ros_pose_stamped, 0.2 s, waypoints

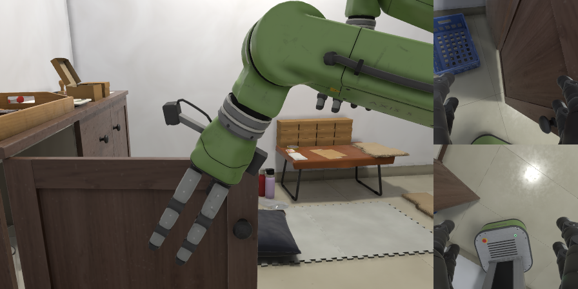R 424 -155 843, 8 6 -100, -19 -98 -7, 126, tips 18 -74 147, 18 74 147, -18 74 147, -18 -74 147. L 488 294 735, 52 8 -85, 44 -88 18, 126, tips 18 74 147, 18 -74 147, -18 -74 147, -18 74 147. Camera 188 596 932, 61 -75 -23, -78 -63 -2
right_pose: {position: {x: 0.4244, y: -0.1552, z: 0.8426}, orientation: {x: -0.994, y: 0.096, z: -0.039, w: 0.031}}
right_gripper: {position: 0.1261}
right_thumb: {thumb_x: 0.0184, thumb_y: -0.0738, thumb_z: 0.1467}
right_index: {index_x: 0.0184, index_y: 0.0736, index_z: 0.1467}
right_middle: {middle_x: -0.0184, middle_y: 0.0736, middle_z: 0.1467}
right_ring: {ring_x: -0.0184, ring_y: -0.0736, ring_z: 0.1467}
left_pose: {position: {x: 0.4881, y: 0.2936, z: 0.7350}, orientation: {x: 0.930, y: 0.242, z: 0.274, w: 0.028}}
left_gripper: {position: 0.1261}
left_thumb: {thumb_x: 0.0184, thumb_y: 0.0740, thumb_z: 0.1466}
left_index: {index_x: 0.0184, index_y: -0.0741, index_z: 0.1465}
left_middle: {middle_x: -0.0184, middle_y: -0.0740, middle_z: 0.1466}
left_ring: {ring_x: -0.0184, ring_y: 0.0741, ring_z: 0.1465}

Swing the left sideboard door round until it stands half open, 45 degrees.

right_pose: {position: {x: 0.4244, y: -0.1553, z: 0.8424}, orientation: {x: -0.994, y: 0.096, z: -0.039, w: 0.032}}
left_pose: {position: {x: 0.4908, y: 0.2968, z: 0.7345}, orientation: {x: 0.927, y: 0.242, z: 0.285, w: 0.038}}
left_middle: {middle_x: -0.0184, middle_y: -0.0741, middle_z: 0.1465}
